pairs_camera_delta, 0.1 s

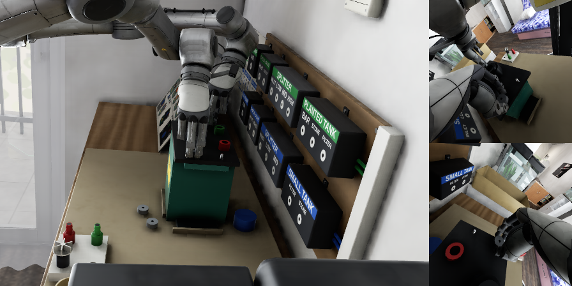R -46 14 945, -14 91 40, 1 40 -91, 19, tips 16 33 134, 26 68 135, 7 67 135, -12 46 60. L -7 -64 1128, -14 90 40, 33 -34 88, 19, tips 15 -32 134, 25 -68 135, 7 -67 135, -11 -46 60. Base. Camera 623, 14 -90 -40

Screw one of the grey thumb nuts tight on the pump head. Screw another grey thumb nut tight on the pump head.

R: position x=+1 y=+0 z=+0 rotation rx=+0.0 ry=+0.0 rz=+0.0 grip=-14 thumb thumb_x=-1 thumb_y=+5 thumb_z=-1 index index_x=+0 index_y=-3 index_z=-1 middle middle_x=+0 middle_y=-3 middle_z=-1 ring ring_x=+0 ring_y=+0 ring_z=+1 | L: position x=+0 y=-1 z=-2 rotation rx=-0.1 ry=-0.2 rz=-0.1 grip=-14 thumb thumb_x=+0 thumb_y=-6 thumb_z=-1 index index_x=+0 index_y=+3 index_z=-1 middle middle_x=+0 middle_y=+3 middle_z=+0 ring ring_x=+0 ring_y=+0 ring_z=+0 | base forward=+0 left=+0 turn_left=+0.0
